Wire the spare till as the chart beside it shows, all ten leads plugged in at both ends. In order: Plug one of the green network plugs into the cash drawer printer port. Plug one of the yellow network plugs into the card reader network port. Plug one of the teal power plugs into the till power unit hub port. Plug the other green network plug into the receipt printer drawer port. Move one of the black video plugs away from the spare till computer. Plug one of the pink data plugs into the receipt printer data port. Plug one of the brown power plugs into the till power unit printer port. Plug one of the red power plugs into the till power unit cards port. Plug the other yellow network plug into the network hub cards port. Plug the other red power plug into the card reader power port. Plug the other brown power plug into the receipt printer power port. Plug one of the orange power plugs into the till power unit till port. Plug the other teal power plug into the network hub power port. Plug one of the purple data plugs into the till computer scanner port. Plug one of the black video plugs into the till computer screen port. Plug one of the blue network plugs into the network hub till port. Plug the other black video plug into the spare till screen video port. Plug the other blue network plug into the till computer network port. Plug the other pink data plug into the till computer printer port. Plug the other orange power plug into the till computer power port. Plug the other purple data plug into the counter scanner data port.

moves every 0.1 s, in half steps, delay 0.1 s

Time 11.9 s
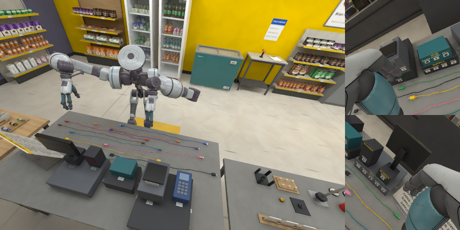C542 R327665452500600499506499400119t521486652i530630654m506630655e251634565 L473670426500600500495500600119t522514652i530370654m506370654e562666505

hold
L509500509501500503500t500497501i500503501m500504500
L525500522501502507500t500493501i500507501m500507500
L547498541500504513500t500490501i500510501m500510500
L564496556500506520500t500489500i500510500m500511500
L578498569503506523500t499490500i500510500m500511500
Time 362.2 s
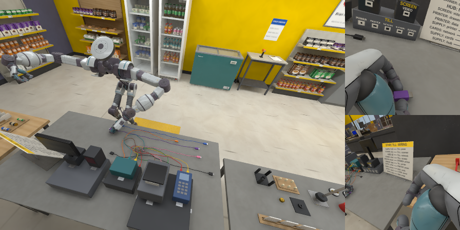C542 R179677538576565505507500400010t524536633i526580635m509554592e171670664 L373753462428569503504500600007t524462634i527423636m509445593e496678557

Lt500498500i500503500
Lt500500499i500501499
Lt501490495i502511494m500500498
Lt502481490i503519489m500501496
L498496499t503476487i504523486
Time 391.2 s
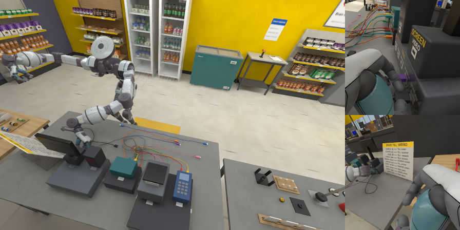C542 R179677539576565505507500400010t524536633i526580635m509554592e171670664 L342746394494576435401505515006t522461633i527426636m509444578e409691497

L491504481
L491506481
hold
hold
L494504493
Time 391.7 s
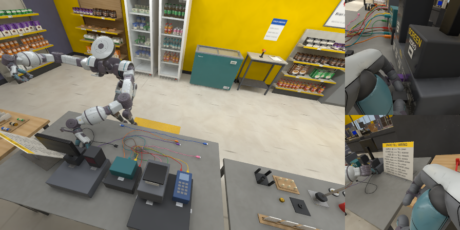C542 R179677539576565505507500400010t524536633i526580635m509554592e171670664 L342747392494575435401505514005t520461632i527425636m509444578e407691497

L495502496
L496502498
L497500501
hold
hold
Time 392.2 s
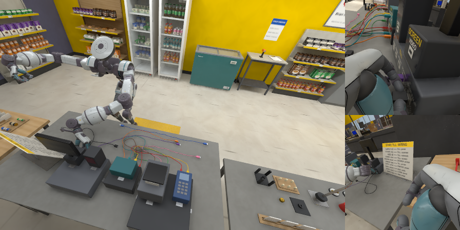C542 R179677538576565505507500400010t524536633i526580635m509554592e171670664 L342746392494575435401505515005t520461632i528426636m509444578e408691497

hold
hold
L495500496
L494502493
L493502490
L493502490
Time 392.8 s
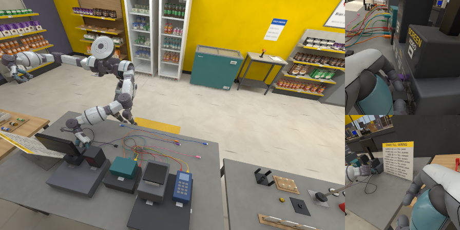C542 R179677538576565505507500400010t524536633i526580635m509554592e171670664 L342746392494576435401505515005t520461632i528426636m509444578e408691497

L492504488
L491504485
hold
hold
L494502493
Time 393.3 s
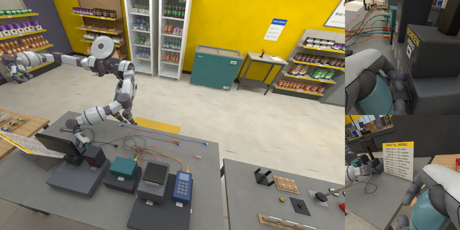C542 R179677538576565505507500400010t524536633i526580635m509554592e171670664 L341746391494576435401505515005t520461632i527426636m509444578e407691497

L495500496
hold
L495500496
hold
hold
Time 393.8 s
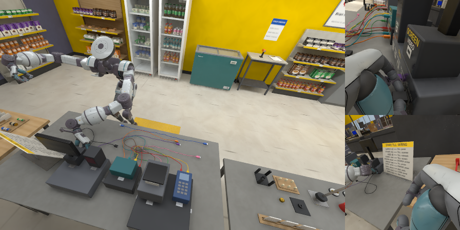C542 R179677538576565505507500400010t524536633i526580635m509554592e171670664 L341746391494576435401505515005t520461632i528426636m509444578e407691497

L494502495t504488495i502513493
Lt499500500i500501500
Lt500501500i500499500
L493502497
L495502497t501502500
Li500500499e495492497
L499490502t500505500i499496499m500500501
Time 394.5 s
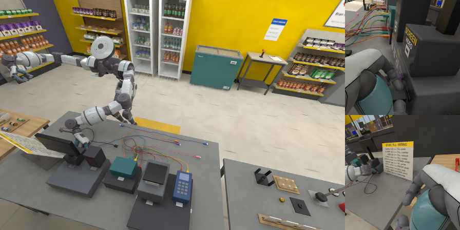C542 R178677538576565505507500400010t524536633i526580635m509554592e171670664 L340746391494576435401505515008t520462632i527423636m509444578e406691496

L499476506t502504501i499494499m500501506
L501460518t503502501i499494499m500500507
L505454533i499498500m500500507
L511450553t502499500m500500507e542472504
L516446571i500502500m500501506e552468506
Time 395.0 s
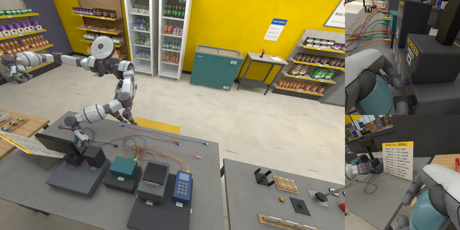C542 R178677538576565505507500400010t524536633i526580635m509554592e171670664 L341739396494576435401505515015t523466633i526417635m509444586e412686497

L518440581m500501505e558466509
L520442586e554472512
L520440586e553474513
L520442586m500500501e549474514
L518448581e541478512
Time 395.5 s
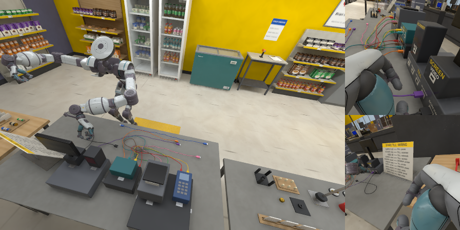C542 R179677538576565505507500400010t524536633i526580635m509554592e171670664 L345724416494575434401505515013t524466633i526418635m509446592e426679500

L517452569e533480511
L513464554e521484507
L508478539e517482506
L504488520
hold
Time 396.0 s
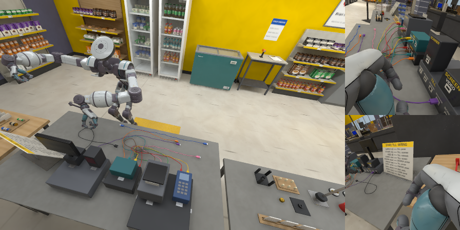C542 R179677538576565505507500400010t524536633i526580635m509554592e171670664 L349715430494575434401505515013t524465633i526418635m509446593e432675502

L500500500
hold
hold
L512500508500508500500t500502500i499499500
L527500517500516500500
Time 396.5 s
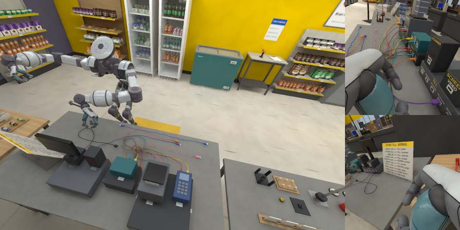C542 R179677538576565505507500400010t524536633i526580635m509554592e171670664 L349714431494576435401505515013t524465633i526418635m509446593e433674502

L547500526501526503500i500499500
L557500533500532504500i500499500e609492555
L564500538500538504500e626492571
L565498541500540504500e629494583
L567500542500542504500e629500597
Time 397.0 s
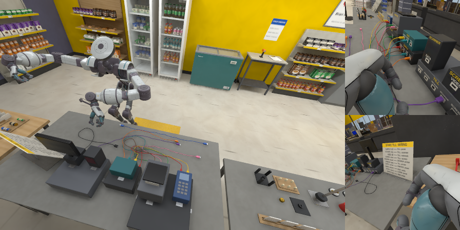C542 R179677538576565505507500400010t524536633i526580635m509554592e171670664 L359714438479575438407504537015t524467633i526417635m509446593e454673512

L567498542500542504500
L569500541500542504500
L569500541500542504500
L568500540500542504500
L568500540500544504500
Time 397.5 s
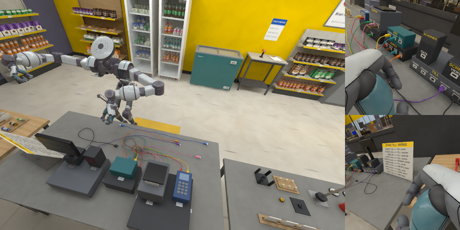C542 R179677538576565505507500400010t524536633i526580635m509554592e171670664 L375714448456575450426502567015t524467633i526417635m509446593e484674538

L568500540500544504500
L568500540500542504500
L567500537499542506500
L567500537499542506500
L569500536499542506500
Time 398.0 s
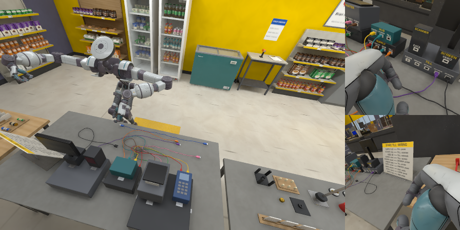C542 R179677538576565505507500400010t524536633i526580635m509554592e171670664 L391715459440573469455500589015t524467633i526417635m509446593e503675571

L567500537500542504500
L564500534500540504500
L558502531500538504500
L555518530500536504500e509506548
L550536530500536504500e506510534
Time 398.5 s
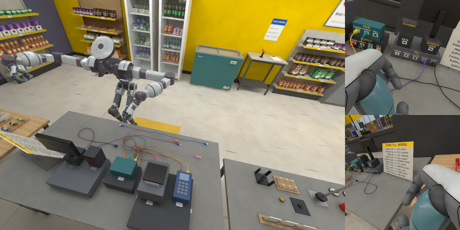C542 R179677538576565505507500400010t524536633i526580635m509554592e171670664 L406715469431571491488500599015t524467633i526417635m509446593e509675593

L535556525500530504500e504508515
L513572515500518504500e501502498
L497584507501508503500e498502486
L488586503e495504478
L488574501e495504478
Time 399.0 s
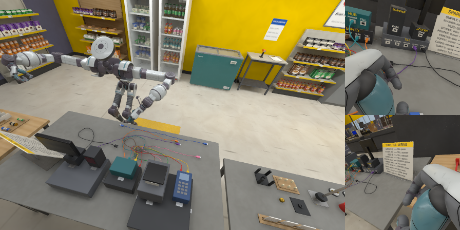C542 R179677538576565505507500400010t524536633i526580635m509554592e171671664 L412731475428569506509501600015t524467633i526417635m509446593e509677596

L490560502e496502480
L495538502e497502488
Le497502492
hold
hold
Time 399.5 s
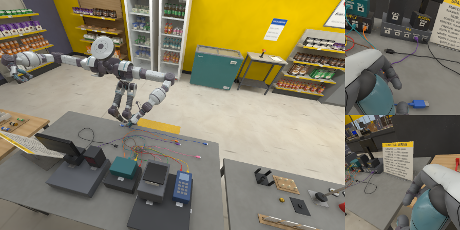C542 R179677538576565505507500400010t524536633i526580635m509554592e171670664 L410742475428569506509500600015t524467633i526417635m509446593e509677593

L500500500
L496502500
L480510500
L464516501500502500500
L451524502
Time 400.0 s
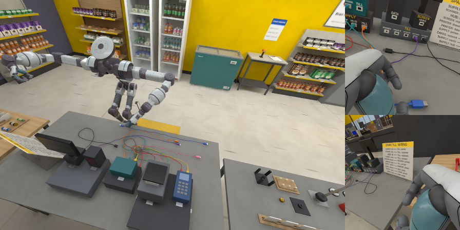C542 R179677538576565505507500400010t524536633i526580635m509554592e171670664 L408743475428569506509500600015t524467633i526417635m509446593e509677592

L448528503
L455530501
L468532503
L481528502
L490524502
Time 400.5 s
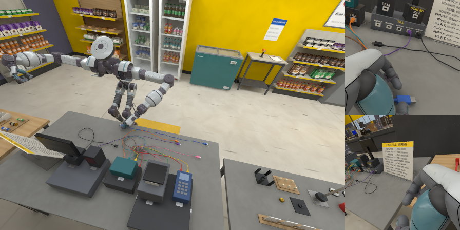C542 R179677538576565505507500400010t524536633i526580635m509554592e171670664 L397751476428570507509500600015t524467633i526417635m509446593e507678584

hold
L498504499
hold
hold
hold
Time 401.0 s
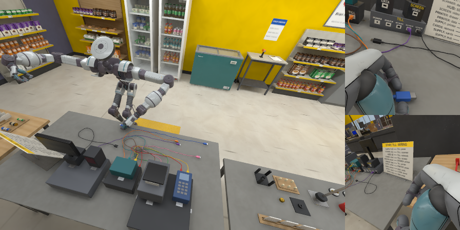C542 R179677538576565505507500400010t524536633i526580635m509554592e171670664 L396753476428570506509500600015t524467633i526417635m509446593e506679582

Lt500497500i500504500
Lt500495500i500505500
Li500505500
Li501505500
Li501505500
Lt500499500i501505500
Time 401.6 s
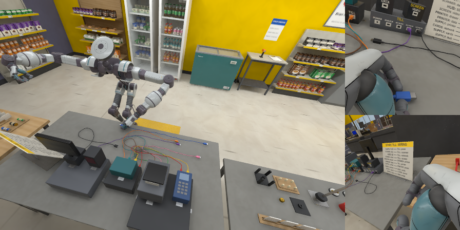C542 R179677538576565505507500400010t524536633i526580635m509554592e171670664 L396753476428570506509500600007t524462633i526423635m509446593e506679582

Lt500498500i500505500
Lt500497500i500502500
Lt501495498i501505497m500500499
Lt502486494i503514492m500500496
Lt503478489i505522487
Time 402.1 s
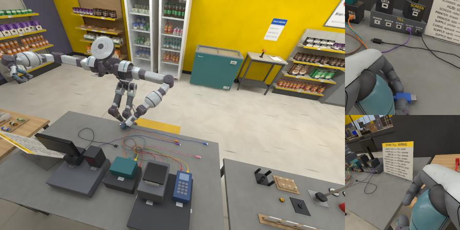C542 R179677538576565505507500400010t524536633i526580635m509554592e171670664 L396753476428570506509500600003t524460633i527427635m509446592e506679582

Lt503476488i505523486m500500496
L500488500m500500496
L500468500m500500496
L501448498t503476487m500500496
L503434495500498500500m500500496
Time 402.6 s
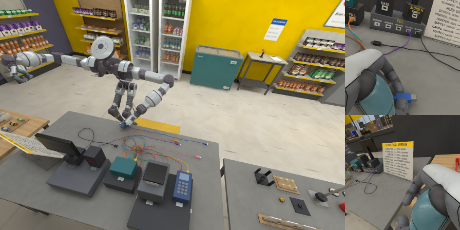C542 R179677538576565505507500400010t524536633i526580635m509554592e171670664 L396749476428569506509500600002t524460633i527428636m509445585e507678583

L508424488500490500500
L514412478500482500500m500500496
L520404467500474500500
L526400457500466500500
L530412450501462498500m500499498
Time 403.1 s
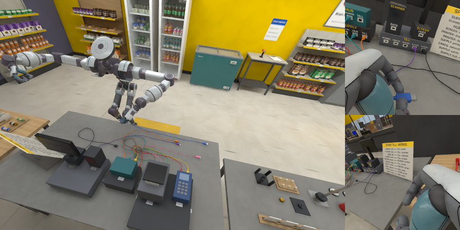C542 R179677538576565505507500400010t524536633i526580635m509554592e171670664 L400728470428569496495500600002t524460633i527428636m509445580e508676588

L532428440501460498500
L531452433502460496500
L532472426502458496500
L533490423500458496500
Re502500501 L533502418500458496500e482496439
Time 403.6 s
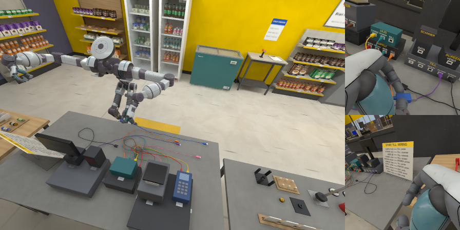C542 R179677538576565505507500400010t524536633i526580635m509554592e171670664 L408713454434571473461498592003t524460633i527428636m509444578e507675584

L533508418503458495500e479494431
L531508418503458495500e475492425
L533512418503458495500e470494422
L531510418503458495500
L531510418503458493500
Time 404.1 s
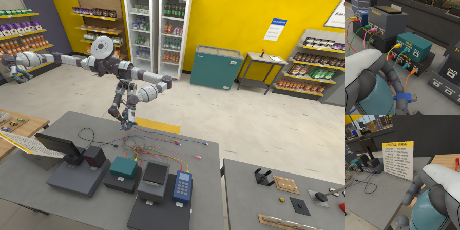C542 R179677538576565505507500400010t524536633i526580635m509554592e171671663 L417715432449573454431498573003t524460633i527428636m509444578e501674567

L531512418503458493500
L529514417503458493500
L528516416505458494500
L523518416505460494500e435496406
Re501492503 L518522418506464492500e432492409
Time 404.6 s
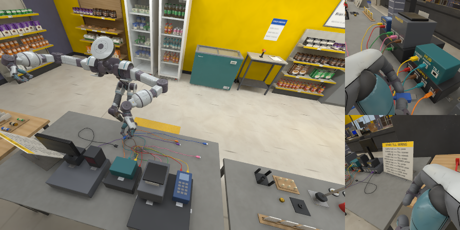C542 R179677538576565505507500400010t524536633i526580635m509554592e171671663 L426717411471576442410499544003t524460633i527428636m509444578e490674547

L513524424506468492500e429498415
L508522431506470492500e429498424
L506526439506474492500e430504428
L504524443506476492500e431504435
L503528446505478494500e433508440
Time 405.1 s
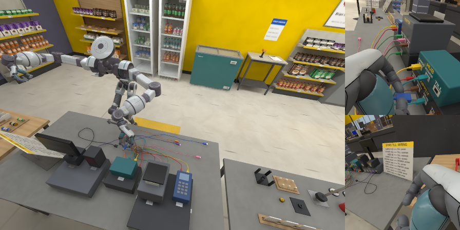C542 R179677538576565505507500400010t524536633i526580635m509554592e171670664 L430723392492580441402503518003t524460633i527428636m509444578e470673524

L500522447504482495500e435508446
L499520455504488495500e442506454
L495512463502494496500
L496506476
hold
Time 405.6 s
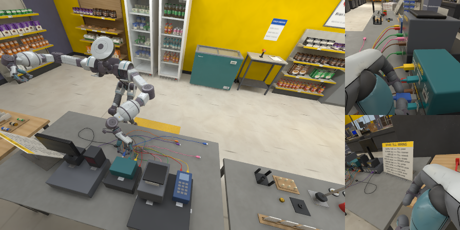C542 R178677538576565505507500400010t524536633i526580635m509554592e171670664 L430726381499582442400505508003t524460633i527428636m509444578e458675515

L501502498
hold
L500502500500498500500
hold
hold
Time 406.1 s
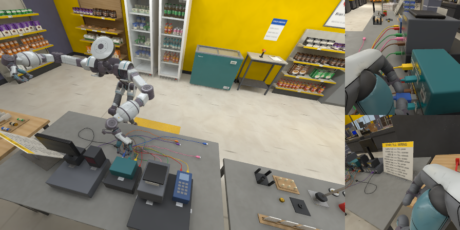C542 R179677538576565505507500400010t524536633i526580635m509554592e171670664 L430726381500582442400505508003t524460633i527428636m509444578e458675515

hold
L501500498495500502500
L501498498489500504500
L501498494489500506500
L500500491491500505500
L497500488
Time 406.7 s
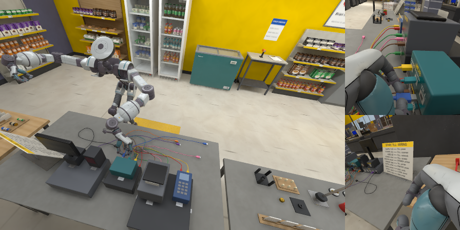C542 R179677538576565505507500400010t524536633i526580635m509554592e171670664 L430726380498578438400503507003t524460633i527428636m509444578e459676515

L495500487
L496498485
L499500488
hold
hold
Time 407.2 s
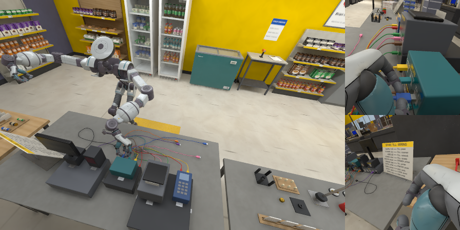C542 R179677538576565505507500400010t524536633i526580635m509554592e171670664 L430726377497577437400502507003t524460633i527428636m509444578e457676514

hold
L498500495
L497500492
L496502489
L497502488
L496502489
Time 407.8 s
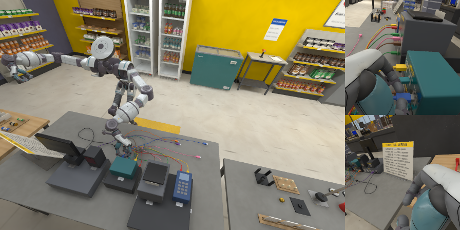C542 R179677538576565505507500400010t524536633i526580635m509554592e171670664 L429726376497577437400502507003t524460633i527428636m509444578e456677513

L497502488
L496504485
L496504485e486494491
L496504485
L494504484
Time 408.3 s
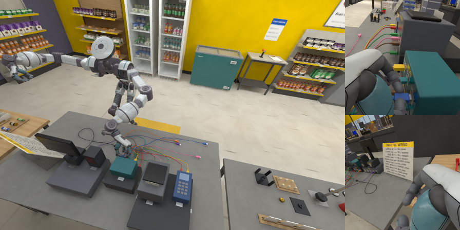C542 R179677538576565505507500400010t524536633i526580635m509554592e171670664 L429726375497577436400502507002t521459633i527428636m509444578e454677513

L495506482
L494506484
hold
hold
L498504490
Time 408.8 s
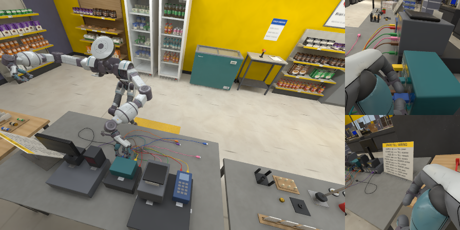C542 R179677539576565505507500400010t524536633i526580635m509554592e171670664 L429726373497577436400502507002t521459633i527428636m509444578e453676512

L500504496500502500500
L500502500
L501502503
L501502503
hold
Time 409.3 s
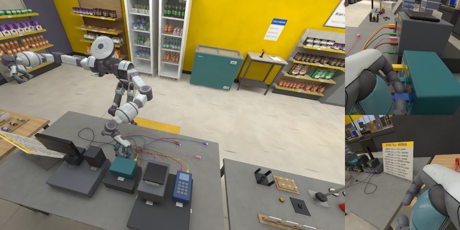C542 R178677538576565505507500400010t524536633i526580635m509554592e171670664 L429726374497577436400502508002t521459633i527428636m509444578e454676512

hold
L499502502t503487494i503513493
L497502501t499500500i500501500
L497500501t499501500i499499500
Li499499500
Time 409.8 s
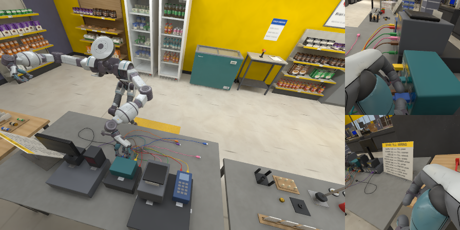C542 R179677538576565505507500400010t524536633i526580635m509554592e171670664 L429726374497577436400502507003t522460633i527428636m509444578e454676513

Lt500501500i500499500
L500498500t500501500i500499500
L501488503t500505500i499495499m500500501
L501474507t501505500i499492499m500501507
L503458523t502503500i499494499m500502509
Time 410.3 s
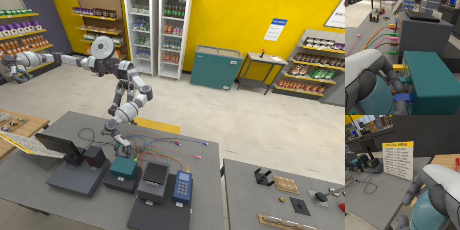C542 R179677538576565505507500400010t524536633i526580635m509554592e171670664 L429724375497577436400502508011t522465633i526422636m509445580e455676513

L504452544t502499500i500498500m500502509e536474523
L514452570i500501500m500500507e560474543
L522458591m500499505e574476558
L527462605501508503500t501499500
L526462607501518503500m500500502
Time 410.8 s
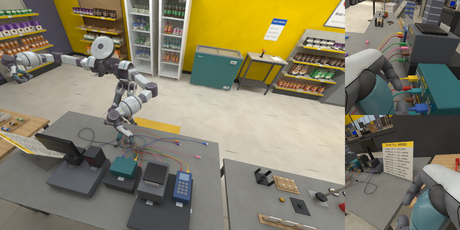C542 R178677538576565505507500400010t524536633i526580635m509554592e171670664 L432712393496576436400502509010t524464633i526420635m509446592e471670525

L523464603501530503500
L519466597500538504500e597496615
L518468590499540506500
L517468587499542506500
L516470584500542504500
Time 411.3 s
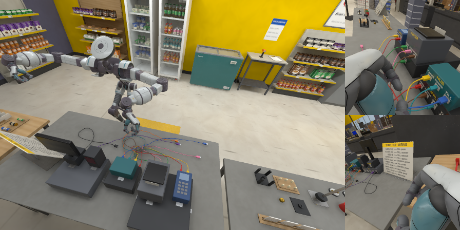C542 R178677538576565505507500400010t524536633i526580635m509554592e171670664 L436704417475575439407500538009t524463633i526420635m509446593e493670552

L517468583499542506500
L515468582499542506500
L515468582499544506500
L514468584499544506500
L517468583499542506500
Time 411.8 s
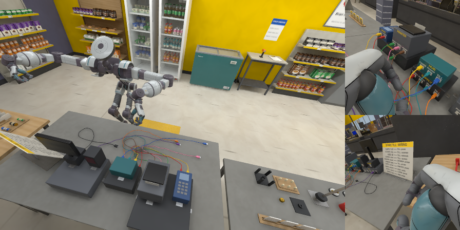C542 R179677538576565505507500400010t524536633i526580635m509554592e171670664 L439697436455574450424498565009t524463633i526420635m509446593e504673574

L517468583499542506500e525518599
L515468582499542506500e519522592
L516466580499542506500e514522584
L514464579499542506500e511518576
L514468579499544506500e503518565
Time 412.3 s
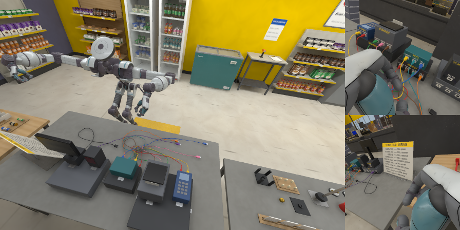C542 R179677538576565505507500400010t524536633i526580635m509554592e171670664 L442688459437571470455497589009t524463633i526420635m509446593e510678602

L514470579499544506500e504520559
L514468579499542506500e501520547
L514468579499542506500e499522539
L514468579499542506500
L514468579499544506500
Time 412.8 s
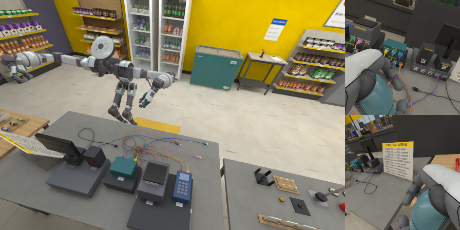C542 R179677538576565505507500400010t524536633i526580635m509554592e171670664 L445681479428569491485497599009t524463633i526420635m509446593e511682613

L512468580500544504500
L512466578500542504500e498516508
L511468578500542504500e498518504
L511468578501542507500
L509470572501540507500
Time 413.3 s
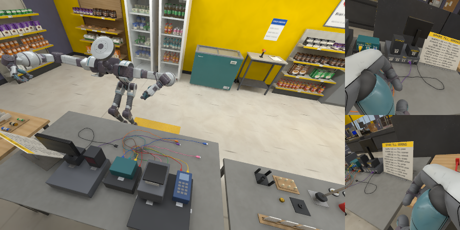C542 R178677538576565505507500400010t524536633i526580635m509554592e171670664 L448672502427566518524499597009t524463633i526420635m509446593e510687618

L509474566500536504500
L508478550501530503500
L506484536501522503500
L502490519
L501496507502506501500
